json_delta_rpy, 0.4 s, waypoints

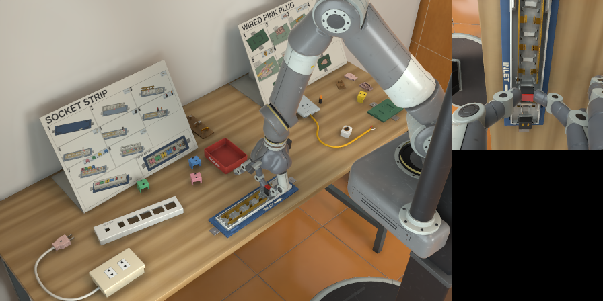R 391 214 45, 7 2 -100, 99 9 7, 15, tips 0 -21 175, 30 103 174, 0 17 177, -30 96 176. Base. Camera -527 1008 1318, 60 -42 -68, -58 -82 0

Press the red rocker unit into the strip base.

{"arm": {"position": {"x": 0.1, "y": 0.1, "z": -4.1}, "grip": 0.12, "thumb": {"thumb_x": 0.0, "thumb_y": -2.8, "thumb_z": 0.1}, "index": {"index_x": 0.0, "index_y": 1.0, "index_z": 0.0}, "middle": {"middle_x": 0.0, "middle_y": 2.4, "middle_z": 0.2}, "ring": {"ring_x": 0.0, "ring_y": -0.4, "ring_z": 0.2}}}
